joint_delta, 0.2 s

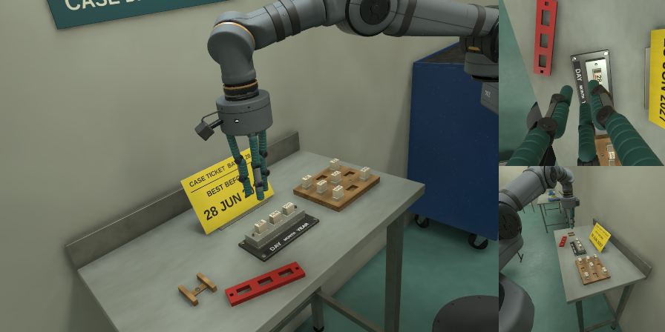R joints -27 12 65 38 -28 93 87, 691 203 164, 0 0 -100, 99 -17 0, 25. Torso joints 858. Base. Camera 587 843 529, 16 -89 -43, -98 -10 -15

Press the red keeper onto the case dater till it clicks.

R500500500500499499500500 B500500546
